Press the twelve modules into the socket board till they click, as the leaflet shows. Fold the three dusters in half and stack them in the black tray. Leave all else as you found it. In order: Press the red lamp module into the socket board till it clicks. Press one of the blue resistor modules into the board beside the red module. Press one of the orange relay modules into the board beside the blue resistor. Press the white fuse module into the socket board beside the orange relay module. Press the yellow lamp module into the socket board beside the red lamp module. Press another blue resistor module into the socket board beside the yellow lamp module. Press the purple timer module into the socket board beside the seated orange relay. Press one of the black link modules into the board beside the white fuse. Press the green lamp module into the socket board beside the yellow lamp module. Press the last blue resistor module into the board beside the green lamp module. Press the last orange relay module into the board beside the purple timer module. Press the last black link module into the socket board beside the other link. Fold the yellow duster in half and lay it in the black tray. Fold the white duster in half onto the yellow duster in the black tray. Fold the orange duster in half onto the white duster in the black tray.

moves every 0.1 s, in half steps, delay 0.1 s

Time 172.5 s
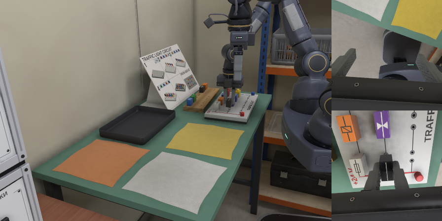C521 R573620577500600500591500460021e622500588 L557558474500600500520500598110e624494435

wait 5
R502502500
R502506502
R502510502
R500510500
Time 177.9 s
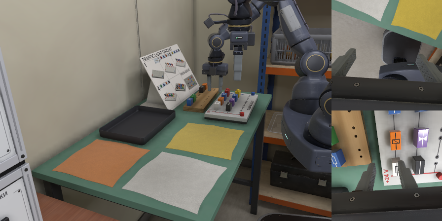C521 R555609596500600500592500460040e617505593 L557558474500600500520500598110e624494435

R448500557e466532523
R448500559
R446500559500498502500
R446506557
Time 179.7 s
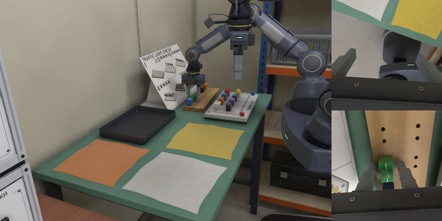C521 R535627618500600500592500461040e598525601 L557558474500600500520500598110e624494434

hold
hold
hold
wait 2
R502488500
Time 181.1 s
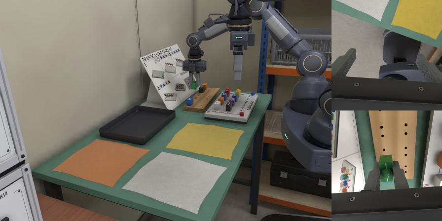C521 R539608618500600500592500461021e608515599 L557558474500600500520500598110e624494434

R580484500e562462506
R588498501
R585500499
R587500499500502500500
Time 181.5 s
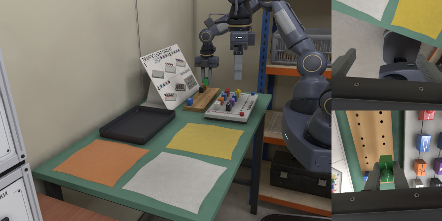C521 R556606618500600500592500461021e621507599 L557558474500600500520500598110e624494435

R586498501
R586498501
R584498501
R587498499500502498500
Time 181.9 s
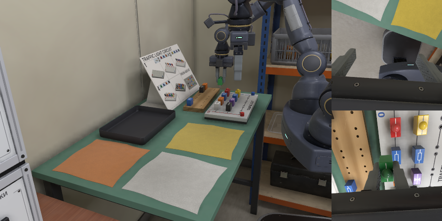C521 R574606618499600500592501461021e634501597 L557558474500600500520500598110e624494435

R589498499
R587498499
R584500501
R584502501
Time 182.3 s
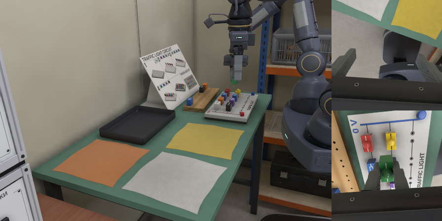C521 R592606618500600500592500460021e647497594 L557558474500600500520500598110e624494435

R580506500
R564526501
R544546500
R522556498
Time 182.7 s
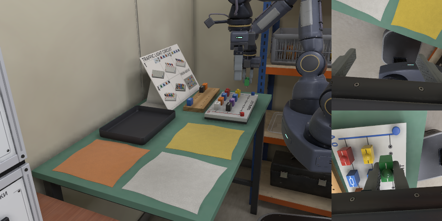C521 R605612618500600500592500460021e652496592 L557558474500600500520500598110e624494435

R506548499
R502538498
R502526500
R502512500
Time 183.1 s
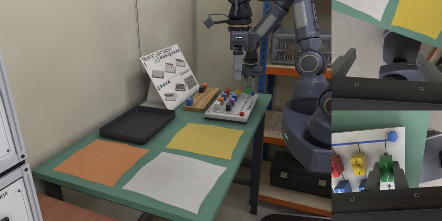C521 R606619618500600500592500460021e647497595 L557558474500600500520500598110e624494435

hold
R502498498
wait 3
R500502498
R500506500
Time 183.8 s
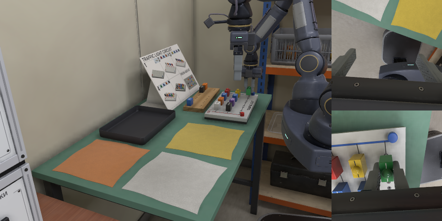C521 R606621618500600500592500460021e645498596 L557558474500600500520500598110e624494435

R500508500
R502508500
R502508498
R502508498
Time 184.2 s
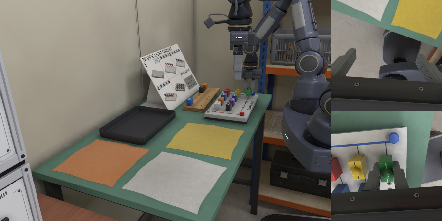C521 R606623618500600500592500460021e643499597 L557558474500600500520500598110e624494435

R500506498
hold
hold
R502506500
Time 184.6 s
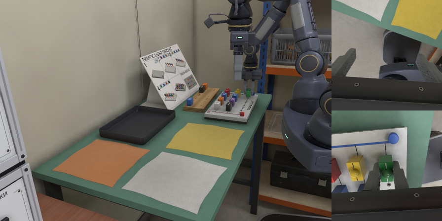C521 R606623618500600500592500460021e643499597 L557558474500600500520500598110e624494435

R502510500
R500512500
R500514498
R500518498
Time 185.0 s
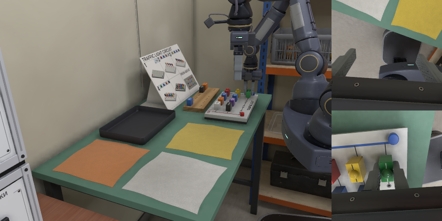C521 R606624618500600500592500460021e642499598 L557558474500600500520500598110e624494435

R500520500
R500518500
R500520500
hold
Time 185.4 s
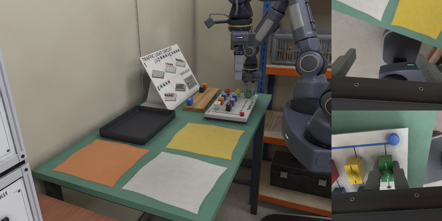C521 R606625618500600500592500460021e641500599 L557558474500600500520500598110e624494435

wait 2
R500514500
R500508500
R500502500
R500496500
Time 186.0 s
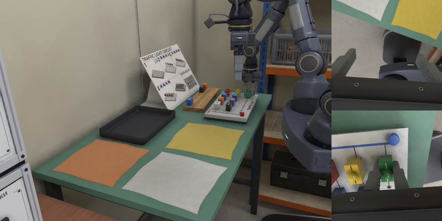C521 R606625618500600500592500460021e641500598 L557558474500600500520500598110e624494435

hold
hold
hold
R500496500500500502519
hold
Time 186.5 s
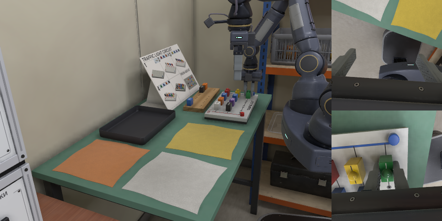C521 R606625618500600500592500460021e641500598 L557558474500600500520500598110e624494435

hold
R502496498
hold
hold
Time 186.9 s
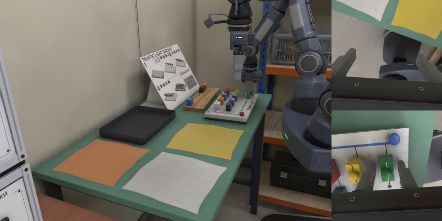C521 R606625618500600500592500460040e642500598 L557558474500600500520500598110e624494435

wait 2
R502490498
R502478498
R502466498
R500458500
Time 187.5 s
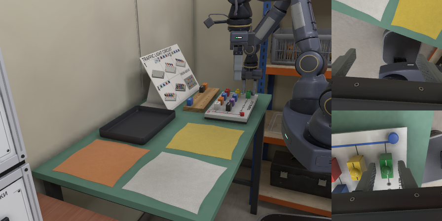C521 R606622618500600500592500460040e644499597 L557558474500600500520500598110e624494435

R496448498
R486442497
R463454492
R439474488
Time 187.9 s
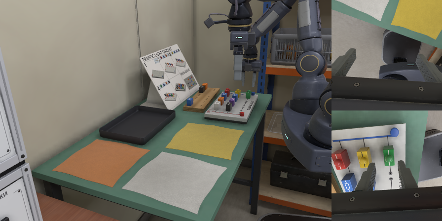C521 R603611618499600500591501460040e651496592 L557558474500600500520500598110e624494435

R425490486
R419496486
R419500486
R421500486e446518517
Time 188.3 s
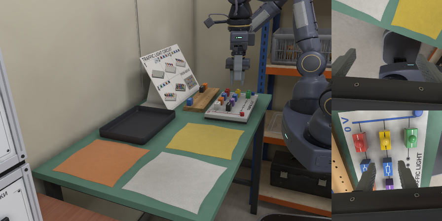C521 R587609615500600500592500460040e643498594 L557558474500600500520500598110e624494435

R423498484e448520515
R421498484
R421498486502498500500
R421498486
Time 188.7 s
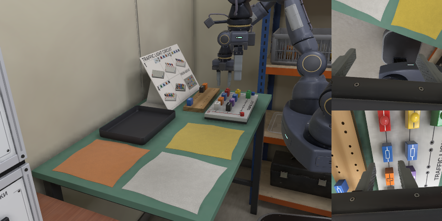C521 R570609612500600500592500460040e632501597 L557558474500600500520500598110e624494435

R423498486
R421500486
R419500484
R421498484500498502500
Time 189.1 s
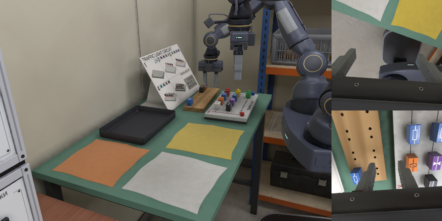C521 R553609610501600501592500460040e619506597 L557558474500600500520500598110e624494435

R421498484
R423502486
R425514486
R437528490500500500500
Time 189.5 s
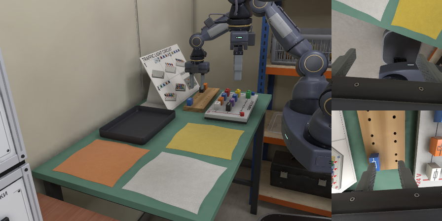C521 R537610607500600500592500461040e607513596 L557558474500600500520500598110e624494434

R463546492
R486556497
R498554500e481528512
R502546500
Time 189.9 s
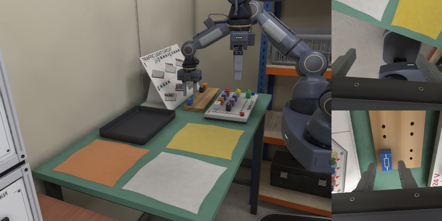C521 R529620605500600500592500461040e597521595 L557558474500600500520500598110e624494434

R502536500
R502524500
R502512500
hold
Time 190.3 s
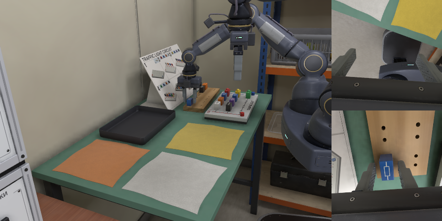C521 R529627606500600500592500461040e595526597 L557558474500600500520500598110e624494434

hold
R502498500500500500460
hold
hold
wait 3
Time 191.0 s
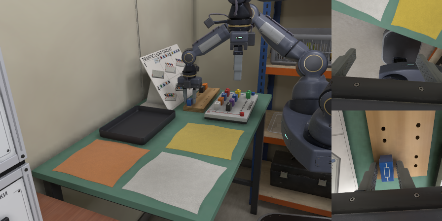C521 R529627606500600500592500461021e595526597 L557558474500600500520500598110e624494434

hold
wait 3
R502488498
R502476498
R502462498
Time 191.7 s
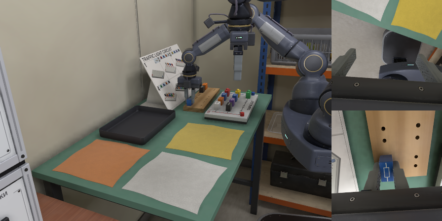C521 R529626606500600500592500461021e595524597 L557558474500600500520500598110e624494434

R502454500
R500440500
R504432498
R522432498
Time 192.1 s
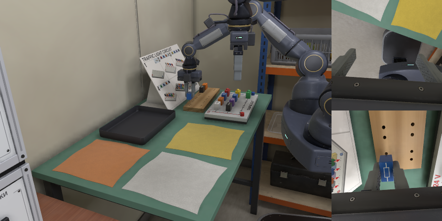C521 R529617606500600500592500461021e598521596 L557558474500600500520500598110e624494434

R544442498
R564464499
R577486496
R585498497
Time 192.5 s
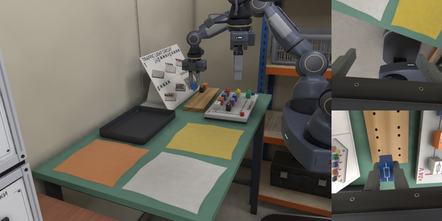C521 R537606605500600500592500461021e607512595 L557558474500600500520500598110e624494434

R587498497
R585498497500502500500
R585498497
R585500497
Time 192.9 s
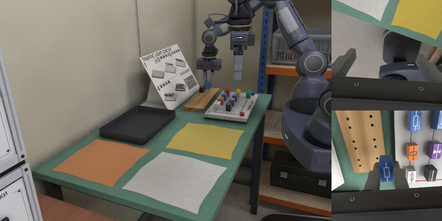C521 R555606605500600501592501461021e620504595 L557558474500600500520500598110e624494435

R583498496
R587498497
R587498497
R585500497500502498500
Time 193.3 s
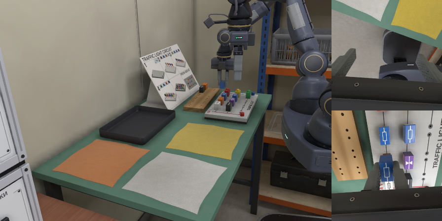C521 R572606604499600501592501460021e634499594 L557558474500600500520500598110e624494435

R585500497
R583502496
R579508496
R563526496
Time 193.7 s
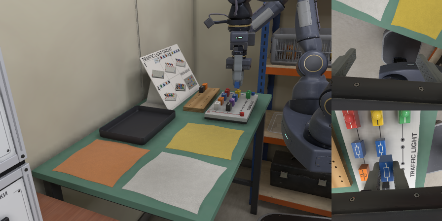C521 R590606603500600501591500460021e647496591 L557558474500600500520500598110e624494435

R540546498
R520552500
R508548499
R502536498
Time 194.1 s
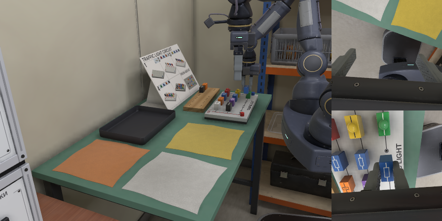C521 R599616603500600500592500460021e646496592 L557558474500600500520500598110e624494435

R502526498
R502512500500500502500
R502504500
hold
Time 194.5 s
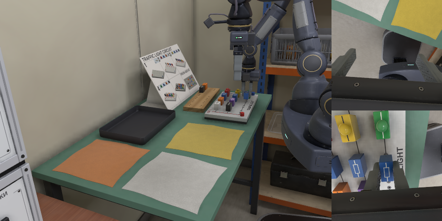C521 R599621603500600500592500460021e643497593 L557558474500600500520500598110e624494435

hold
R500500500
R500504500
R502506500
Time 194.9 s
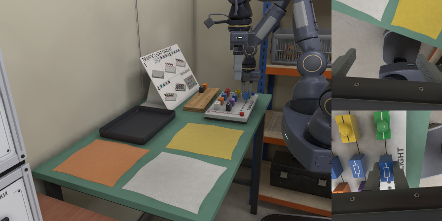C521 R599621603500600500592500460021e642497594 L557558474500600500520500598110e624494435

R502508500
R502510500
R502510500
hold
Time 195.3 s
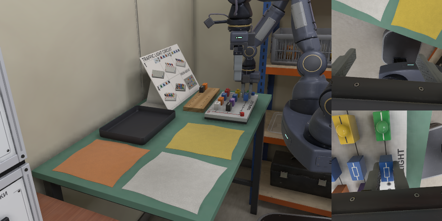C521 R599623603500600500592500460021e640498594 L557558474500600500520500598110e624494435

hold
hold
R500506500
R500510500
R500512500e491506511
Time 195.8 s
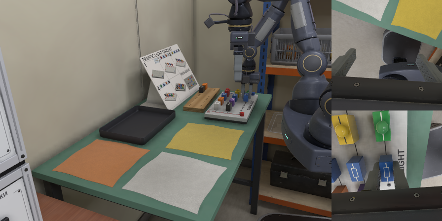C521 R599624603500600500592500460021e639498595 L557558474500600500520500598110e624494435

R500514500
R500518500
R500520500
R500516500
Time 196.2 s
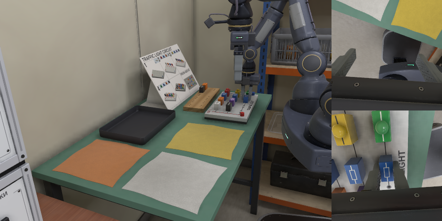C521 R599625603500600500592500460021e638499596 L557558474500600500520500598110e624494435

R502518500
R502520500
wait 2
R502514500
R502508500
R500502500
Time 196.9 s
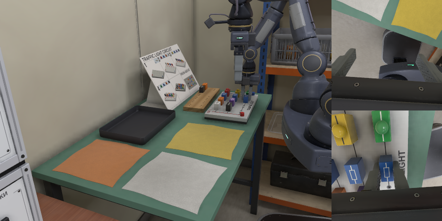C521 R599625603500600501592500460021e638499596 L557558474500600500520500598110e624494435

R500496500
hold
hold
hold
R500496500500502500519
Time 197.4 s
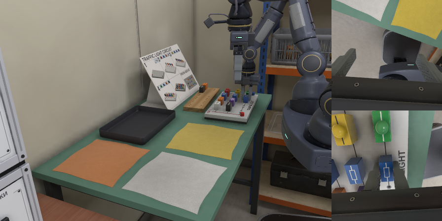C521 R599625603500600500592500460021e638499596 L557558474500600500520500598110e624494435

hold
R502496500500500502500
hold
hold
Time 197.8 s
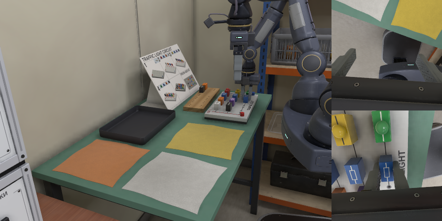C521 R599625603500600500592500460031e638499596 L557558474500600500520500598110e624494435

hold
R502498498
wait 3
R502490498
R502480498
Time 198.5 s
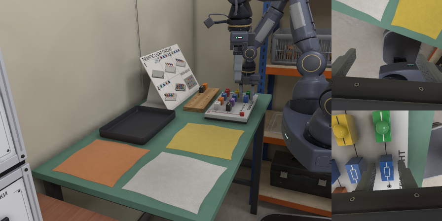C521 R599625603500600500591500460040e639499596 L557558474500600500520500598110e624494435

R502466500
R500458500
R498446504
R493442513
